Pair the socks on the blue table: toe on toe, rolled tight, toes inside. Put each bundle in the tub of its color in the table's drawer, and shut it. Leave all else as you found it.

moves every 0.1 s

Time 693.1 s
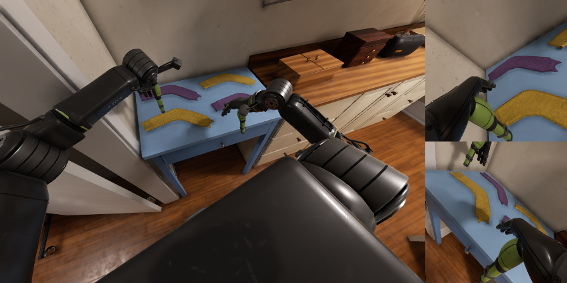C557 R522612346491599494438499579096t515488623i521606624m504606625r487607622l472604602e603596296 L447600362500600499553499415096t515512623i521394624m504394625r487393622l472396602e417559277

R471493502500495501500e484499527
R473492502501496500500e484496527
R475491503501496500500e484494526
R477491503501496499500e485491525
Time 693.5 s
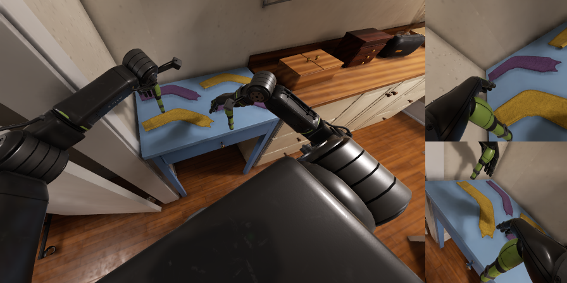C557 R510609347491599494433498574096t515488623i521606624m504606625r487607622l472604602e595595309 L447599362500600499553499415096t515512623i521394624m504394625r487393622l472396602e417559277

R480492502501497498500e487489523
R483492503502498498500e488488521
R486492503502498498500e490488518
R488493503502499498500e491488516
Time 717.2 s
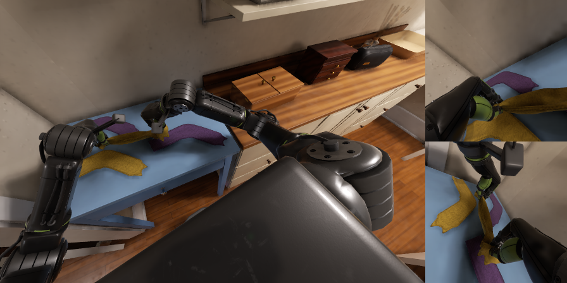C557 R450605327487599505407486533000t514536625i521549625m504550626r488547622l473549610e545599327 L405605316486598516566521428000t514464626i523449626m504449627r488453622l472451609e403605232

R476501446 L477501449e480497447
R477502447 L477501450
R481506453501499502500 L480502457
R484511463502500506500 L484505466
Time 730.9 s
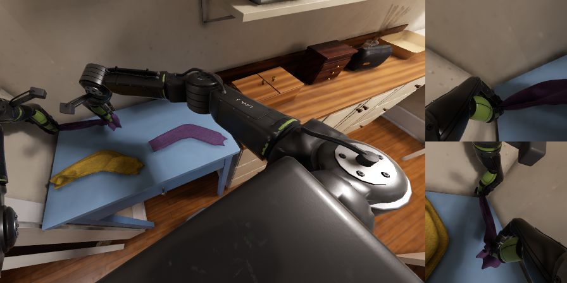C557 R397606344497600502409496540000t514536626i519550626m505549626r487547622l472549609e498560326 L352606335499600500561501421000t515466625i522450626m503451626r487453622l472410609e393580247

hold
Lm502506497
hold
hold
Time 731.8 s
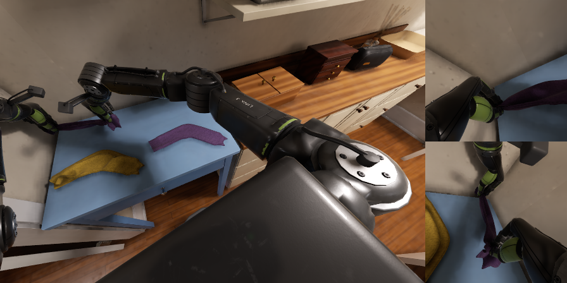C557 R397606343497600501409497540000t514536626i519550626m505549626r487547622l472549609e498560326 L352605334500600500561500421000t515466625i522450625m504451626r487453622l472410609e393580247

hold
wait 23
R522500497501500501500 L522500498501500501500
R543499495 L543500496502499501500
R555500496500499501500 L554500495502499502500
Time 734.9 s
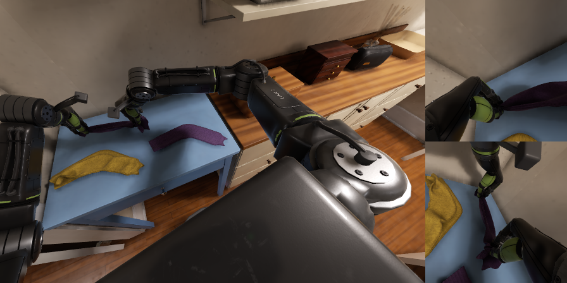C557 R431606340494600503409493540000t514536626i519550626m505549626r487547622l472549609e532563341 L385605332496600505562507421000t515466625i522450625m504451626r487453622l472410609e398594242

R558501494500499501500 L559501495502499502500
R558501494 L558501495502499501500
R558501494500500500500 L557501495502500501500
R558501493501499501500e560494492 L557501495502500502500e519508513
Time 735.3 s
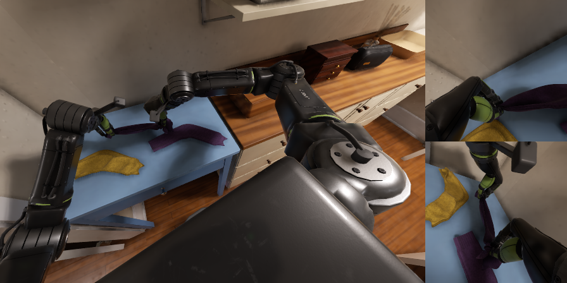C557 R456606338492600504408491539000t514536626i519550626m505549626r487547622l472549609e558564342 L411606330493599509562511422000t515466625i522450625m504451626r487453622l472410609e406600245

R558500493 L558501495e521506515
R558501494 L557500495502500501500e516498518
R558501494500500501500 L557500495502500502500e509489521
R557501494 L556501495502500502500e515492522
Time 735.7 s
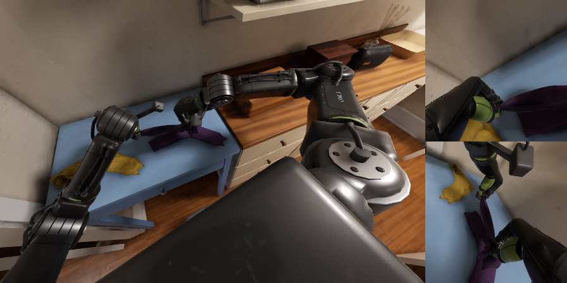C557 R481606335489599504408489539000t514536626i519550626m505549626r487547622l472549609e585560334 L436606328490599512562515423000t515466625i522450625m504451626r487453622l472410609e412599253

R557501494501499501500 L556501495502500501500e527498522
R546502494 L549498497503501501500e508476527
R530501495 L531499497502500501500e484452527
R520501497 L515503496e487461519
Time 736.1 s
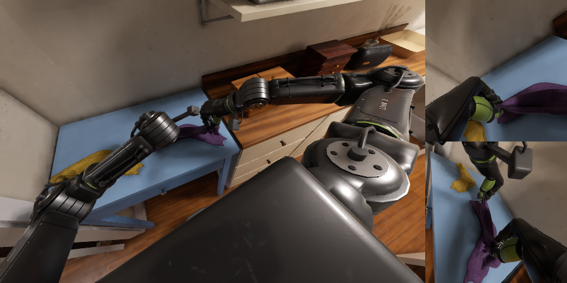C557 R500606333488599505408487538000t514536626i519550626m505549626r487547622l472549609e604554319 L456605327487598515561520423000t515466625i522450625m504451626r487453622l472410609e414589264

R519501498500500500500 L515502497e499473516
R520501497 L520501498500500500500e505475517
R522502496501500501500 L521501497e508474517
R525508494502499504500 L524503495501500500500e512475517
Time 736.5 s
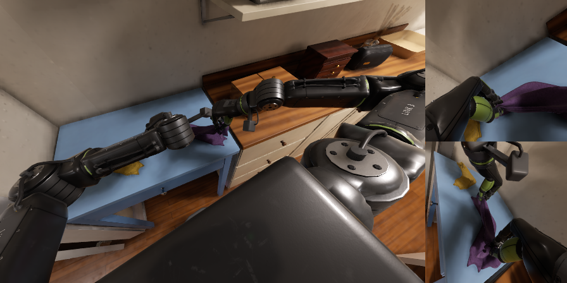C557 R509606332487599506409486538000t514536626i519550626m505549626r487547622l472549609e612550309 L464606326487598515562520424000t515466625i522450625m504451626r487453622l472410609e416577271

R523514493503499507500 L521505494501500501500e513477515
R510519494504500509500 L509508493e503484507
R495522495504500510500 L495510494e493487500
R485521499503500507500 L485510496500500499500e487489496
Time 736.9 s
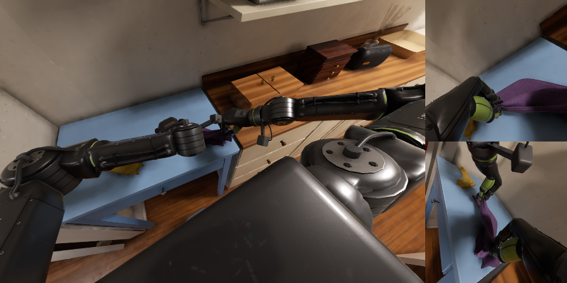C557 R513613330474596511411472536000t514536626i519551626m505549626r487547622l472549609e617548301 L469609323486598516562521424000t515466625i522450625m504451626r487453622l472410609e418570275

R482518503 L482509498e484494493
R484516505 L483508498e486499492
R487514504500500500500 L487506498
R492512502 L491505498
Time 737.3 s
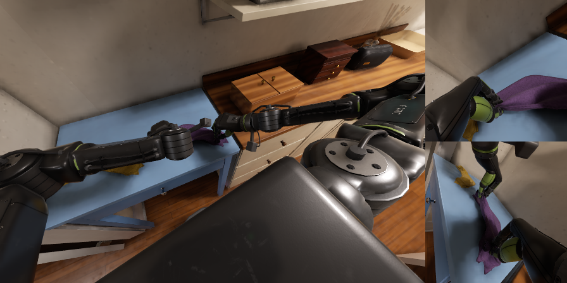C557 R507620332471595511412469536000t514536626i519551626m505549626r487547622l472549609e612553310 L462612322487598516562521424000t515466625i522450625m504451626r487453622l472410609e412568272

R497511500 L496504498
hold
R500503499
Rt503522492
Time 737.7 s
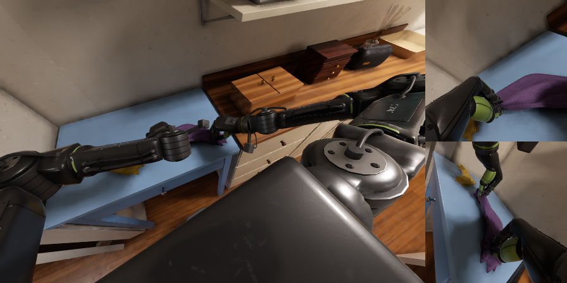C557 R506622332471595512412469536000t514536626i519551626m505550626r487547622l472549609e610554312 L461613322487598516562521424000t515466625i522450625m504451626r487453622l472410609e411568271

hold
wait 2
L498501499
L497502499
hold
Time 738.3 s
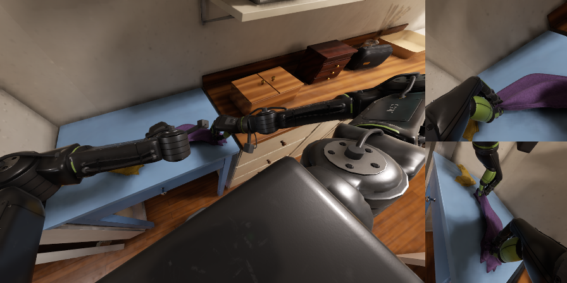C557 R506622332471595512412469536000t514536626i519551626m505550626r487547622l472549609e610554312 L461613322487598516562521424000t515466625i522450625m504451626r487453622l472410609e410568271

hold
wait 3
R499502501t503519493i501489496m500496498r500502500l499502501
R498501501t502504497i502503500m499509500r500508500l497509502
R497501501t501486499i501520501m499521500r499525501l498526501 L497501501
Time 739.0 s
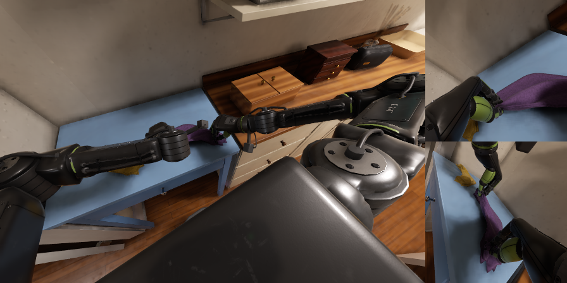C557 R506622333471595512412469536000t514537625i521551626m504551626r487550622l471552610e610554312 L461613322487598516562521424000t515466625i522450625m504451626r487453622l472410609e410569271

R496500501t501478499i500528499m500524500r500527500l500526500 L494501502
R496500501t501475500i500526498m500516499 L490502503
R497500501t501478499i500514498m500512499r501510499l501510499 L488502504
R498501501t501482500i500504500r500505499l502506499 L487502504
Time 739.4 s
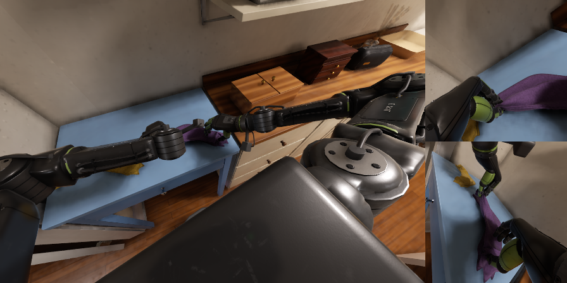C557 R504621333471595512412469536043t515519623i521580625m504575625r487577622l471578610e609554313 L457614324487598516562521424000t515466625i522450625m504451626r487453622l472410609e408568269

R498502501t500484499 L487502504
R498502500t500487500 L487503504
R498502500r500501500 L487503505
R498502501t500491501 L487502505
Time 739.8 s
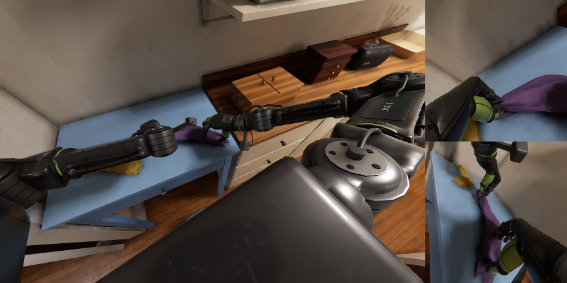C557 R503621334471595511412469536054t515511623i521580626m504580625r487579621l473582609e609555314 L452615326487598516562521424000t515466625i522450625m504451626r487453622l472410609e404568266

R498502501 L488502504
R498502501t500494501 L487502504
R498502501t500496501 L488503504e495497496
R498502502t501498501 L493506502e497497498
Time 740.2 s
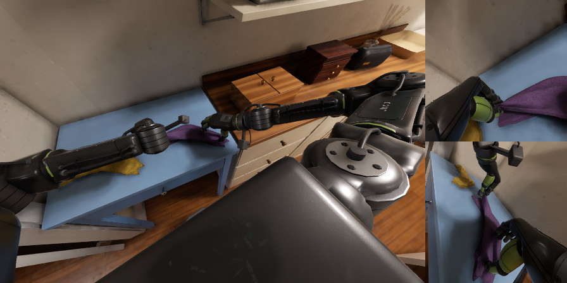C557 R502620334472595511412470536057t515508624i521580626m504580625r487580621l473582609e608555315 L446615328487598516562521424000t515466625i522450625m504451626r487453622l472410609e401567264

R498502502t501500501 L499509500
R498502501t501502501 L501510499
R498502501t500503501 L502510498
Rt500504500 L501509498
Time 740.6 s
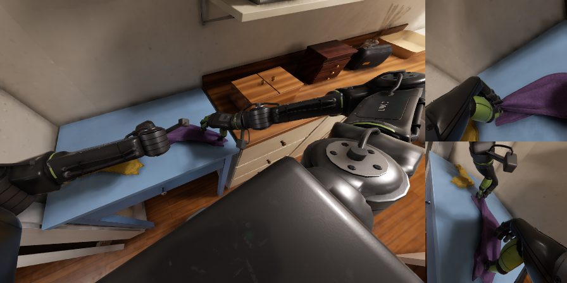C557 R501620335472595511412470536056t515509625i521580626m504580625r487580621l473582609e607555316 L446619328487598516562521424000t515466625i522450625m504451626r487453622l472410609e402568264

Rt500504500 L501509499
Rt500504500 L502508499
Rt500503500 L503507498
hold
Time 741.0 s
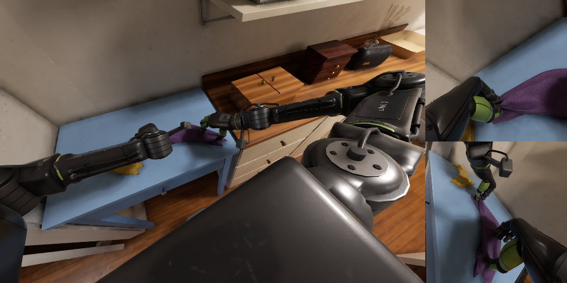C557 R501621335472595511412470536052t515513625i521580626m504580625r487580621l473582609e607555316 L447622328487598516562521424000t515466625i522450625m504451626r487453622l472410609e402570264

Rt500502499
Rt499501499
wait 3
R499501499
hold
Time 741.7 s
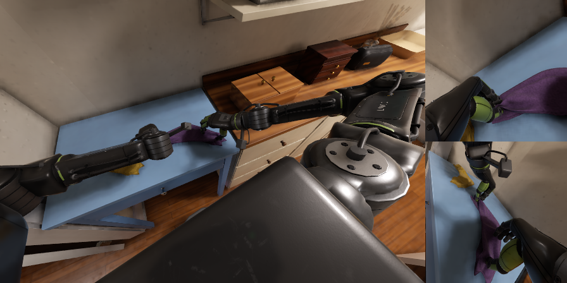C557 R501621335471595511412469536050t515515624i521580626m504580625r487580621l473582609e607555316 L447622328487598516562521424000t515466625i522450625m504451626r487453622l472410609e403571264

R499501500
Rt500499501
hold
hold
Rt500502500i500499500r500494500l500494500 Lt502481493i498509496m500504497r500498500l500501500
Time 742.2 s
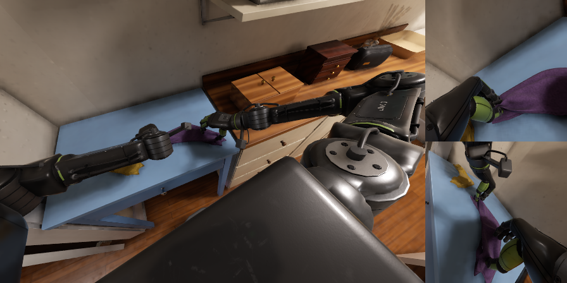C557 R501621335471595511412469536050t515515625i521580626m504580625r487580621l473582609e607555316 L447622328487598516562521424000t515466625i522450625m504451626r487453622l472410609e403571264

Rt501508499i500496500m500498500 L500500499t501494497i499493501m499492499r498485503l500506501
Rt500502499i500498499m500499500 L500499499t501509499i500482501m500482500r499474502l500511501
Rt500508499i500495499m500497500r500497500l500498500 L500498500t501515499i500476500m500479500r499475500l500511500
Rt500501500i500499500m501500500l500498500 L500498500t500517500i499480499m501483500r500489498
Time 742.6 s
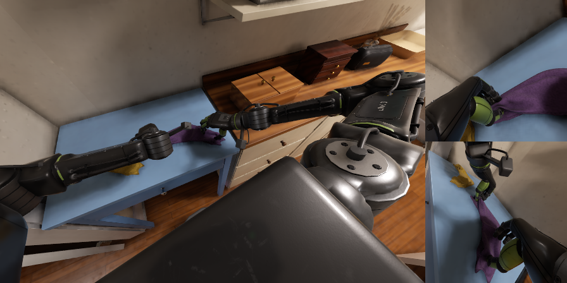C557 R501621335472595511412469536043t515520624i521576625m504578625r487574621l473576609e607555316 L447621328487598516562521424022t515472624i521436627m504435626r486430624l472421610e403570264

Rt500507499i500496500m500498500 L500499499t500509500i499489498r501495498
Rt500496500i500500501m500498500r500503500l500503500 L500499499i500496499
R501499499 L499497499m500499500
R507490497499500496500t500495501 L498487498
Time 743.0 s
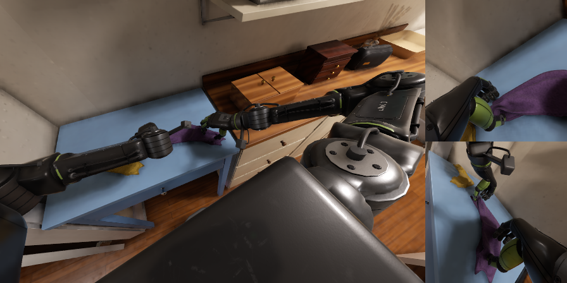C557 R501621335471595512412469536040t515520624i521575626m504576625r487575621l473577609e607555316 L447620328487598516562521424041t515481624i521425625m504426625r487425622l472423609e403570264

R514480495497500492500 L497477496500501500500
R520479493495500488500 L494472492499503500500e489482495
R523483491494500487500 L489472488498504500500e484479490
R515491492496500491500 L484474484498506499500e479481482
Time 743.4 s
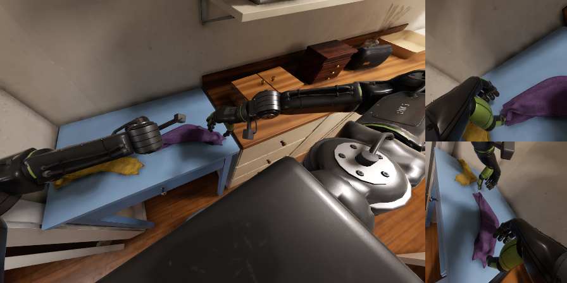C557 R510612332487599505408486538042t515518624i521575626m504575625r487576621l473578609e612552310 L445609325487598515559520422041t515481624i521425625m504426625r487425622l472423609e398563262

L482479482498507499500e477484477
L488488488
hold
hold
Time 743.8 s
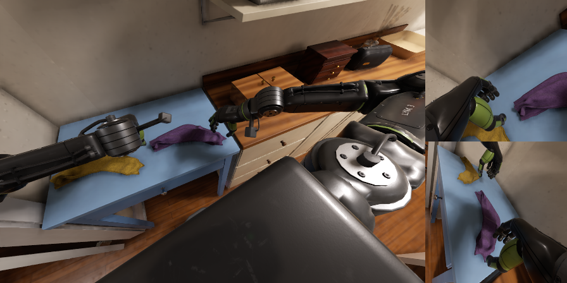C557 R511612332490599504408489538042t515518624i521575626m504575625r487576621l473578609e612551310 L440602320489598515554518418041t515481624i521425625m504426625r487425622l472423609e391558255

hold
hold
Le501517498
Le503533496
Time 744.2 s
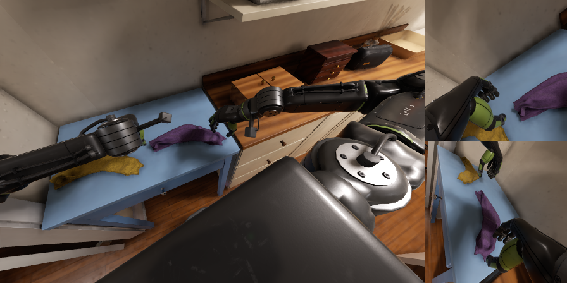C557 R511612332490599504408489538042t515518624i521575626m504575625r487576621l473578609e612551310 L440602320489598515554518418041t515481624i521425625m504426625r487425622l472423609e392561255

Le506540495
Le509539495
L500502499500500500500e512538495
Le514537495
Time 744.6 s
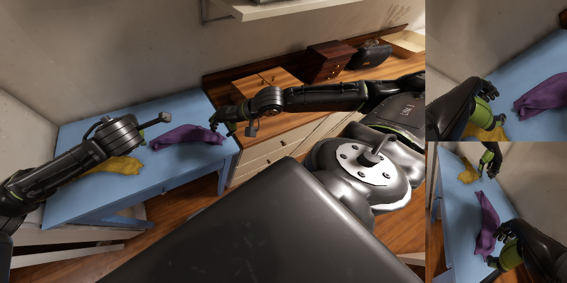C557 R511612332490599504408489538042t515518624i521575626m504575625r487576621l473578609e612551310 L440602320489598514554518418041t515481624i521425625m504426625r487425622l472423609e396578253

Le517536495
L500501498500500500500e519534495
Le522533495
L500502499e523530496
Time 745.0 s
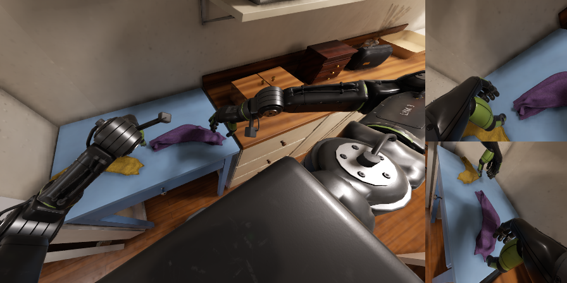C557 R511612332490599504408489538042t515518624i521575626m504575625r487576621l473578609e612551310 L440602320490598514554518418041t515481624i521425625m504426625r487425622l472423609e404594251

Le515518498
hold
hold
R498507499499499499500 L485496486498506500500
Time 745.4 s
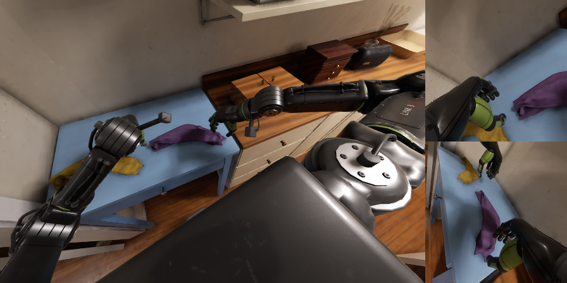C557 R511612332490599504408489538042t515518624i521575626m504575625r487576621l473578609e612551310 L440602320489598514554518418041t515481624i521425625m504426625r487425622l472423609e408598250

R497513500499499498500 L471492472497511499500
R495514499499499498500 L465491466496513498500
R496514498499498498500 L466491467496513498500
R498513499500499498500 L467491468496513498500
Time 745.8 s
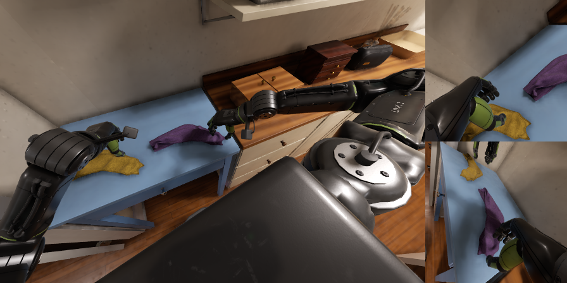C557 R510617332493600502407493536042t515518624i521575626m504575625r487576621l473578609e609552314 L427598307493599511538513408041t515481624i521425625m504426625r487425622l472423609e395596234

R498511500500500498500 L467491468496513498500
R498508500 L467490467496513499500
R499507499 L466491467496512499500
R500506499 L467492468496512498500
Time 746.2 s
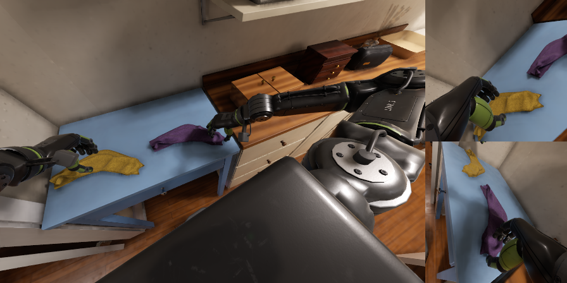C557 R509621332495600502407494536042t515518624i521575626m504575625r487576621l473578609e608553316 L412594293496600506519507402041t515481624i521425625m504426625r487425622l472423609e385589212

R500505500 L467491468496513498500
R500505500500499500500 L467491468496513498500
R500506500 L470492470496512498500
L482495482498507499500
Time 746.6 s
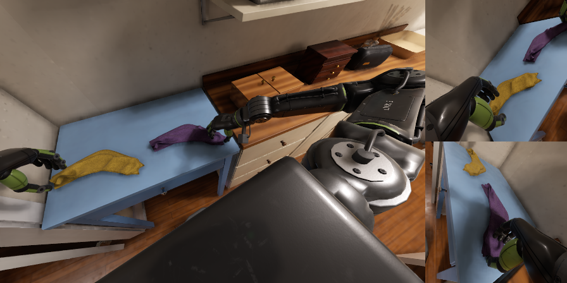C557 R509623332495600502406494535042t515518624i521575626m504575625r487576621l473578609e607554316 L398589279500600501500501400041t515481624i521425625m504426625r487425622l472423609e381579191

L494499494
hold
hold
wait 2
L501501500
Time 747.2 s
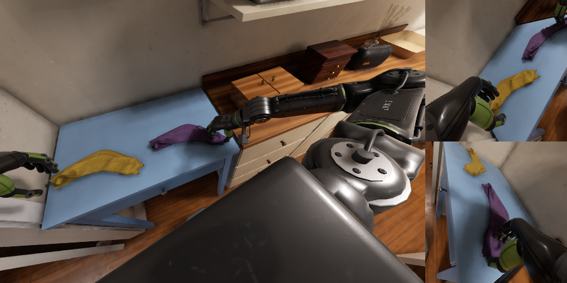C557 R509623332495600502406494535042t515518624i521575626m504575625r487576621l473578609e607554316 L396589277500600500499500400041t515481624i521425625m504426625r487425622l472423609e381578189

hold
hold
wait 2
R501502499
hold
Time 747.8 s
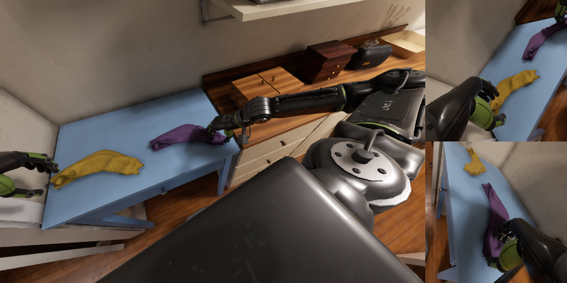C557 R509623332495600502406494535042t515518624i521575626m504575625r487576621l473578609e607554316 L397589278500600500499500400041t515481624i521425625m504426625r487425622l472423609e381578189

R500503500
hold
Ri500500499
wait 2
Ri500501500
Rt500505500i500496500m500496500r500495500l500496500
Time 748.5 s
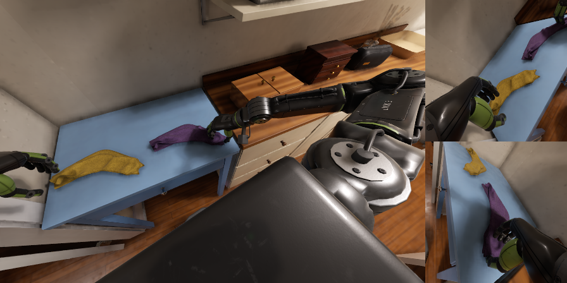C557 R509623332495600502406494535042t515518624i521575625m504575625r487576621l473578609e607554316 L397589278500600500499500400041t515481624i521425625m504426625r487425622l472423609e381578189

R499501500500501501500
R498501500501501502500t500505500m500496500r500495500l500496500
R498501500501500502500t500505500i500496500m500496500r500495500l500496500
R498501501501500503500m500496501r500495500l500495500
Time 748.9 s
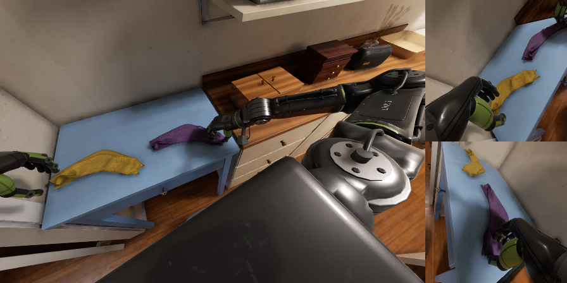C557 R508623332492600503407492536031t515524625i521570625m504570625r487569621l472572609e607554316 L397589278500600500499500400041t515481624i521425625m504426625r487425622l472423609e381578189

R498501501501500503500t500505500i500497501m500496501r500495500
R498501501502500503500t500505500i500497501m500495500r500495500l500495500
R498502501502500504500t500505500i500496500m500494500r500495500l500495500
R498502500502500505500t500505500i500494500m500494500r500495500l500495500
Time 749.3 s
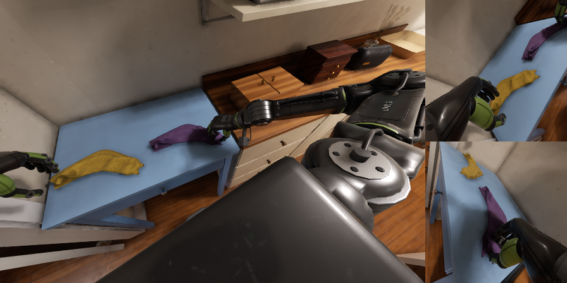C557 R507623333487599505408485535021t515528625i521565626m504563626r487562621l472566609e608554316 L397589278500600500499500400041t515481624i521425625m504426625r487425622l472423609e381578189

R499502501502500506500t500505500i500494500m500494500r500495500l500494500
R499502501503500507500t500505500i500494500m500494500r500495500l500494500
R499502501503500508500t500505500i500494500m500494500r500495500l500494500
R499503501504500509500t500505500i500494500m500494500r500495500l500494500
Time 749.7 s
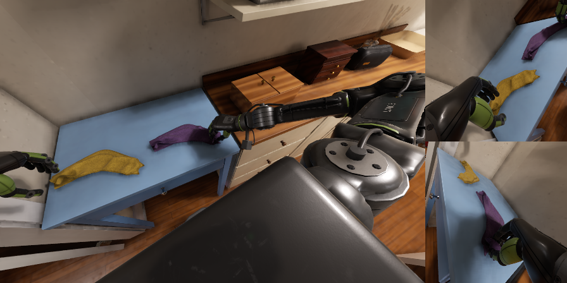C557 R506623333476596510410474535008t515535625i521558626m504556626r487556622l472559609e609554314 L397589278500600500499500400041t515481624i521425625m504426625r487425622l472423609e381578189

R501503501504500509500t500505500i500494500m500494500r500495500l500494500
R501503500503500509500t500505500i500493499m500494499r500495500l500494500
R500503500503500509500t499505500i500493499m500493499r500495500l500494500
R501503500503500508500t500506500i500493499m500494499r500495500l501495500
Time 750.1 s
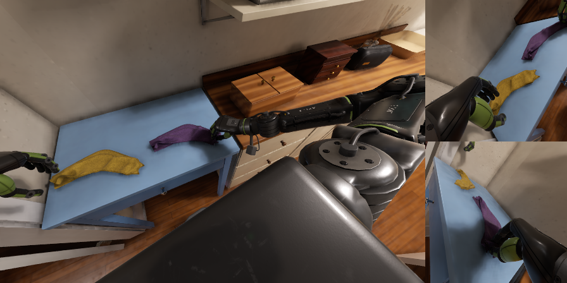C557 R506623333463592515414460533000t515539625i522554627m504551627r487550622l472551610e611554311 L397589278500600500499500400041t515481624i521425625m504426625r487425622l472423609e381578189

R501504501503500508500t500503499m500497499
R500505501503500508500t500510497i499492498m501495498
R500505500502500506500t501517494i498489496m501493497
R499505500t502523492i498487495m501492496
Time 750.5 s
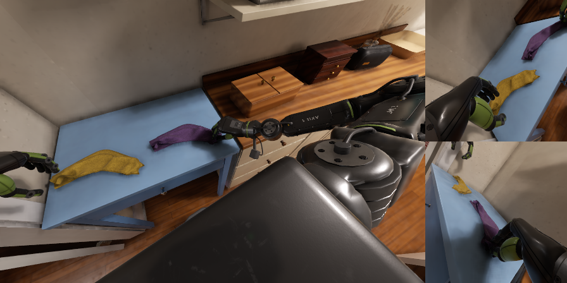C557 R506622333454587518419450531000t515539625i521553627m504551627r487547622l473549610e612554310 L397589278500600500499500400041t515481624i521425625m504426625r487425622l472423609e381578189

hold
Rt502521492
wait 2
R498502503499501497500
R497500502498501494500
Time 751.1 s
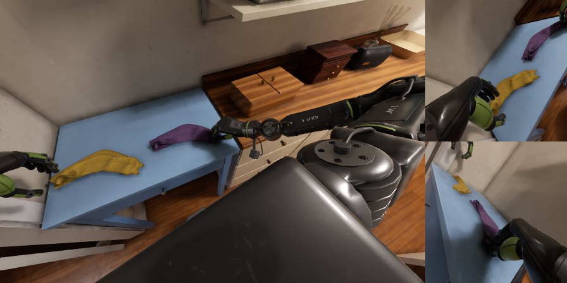C557 R506622333455588517418452532000t515540625i522554627m504551627r487547622l473549610e612554310 L397589278500600500499500400041t515481624i521425625m504426625r487425622l472423609e381578189

R497498502498500493500
R497496501498500494500
R497495501497500494500
R498496501497501493500
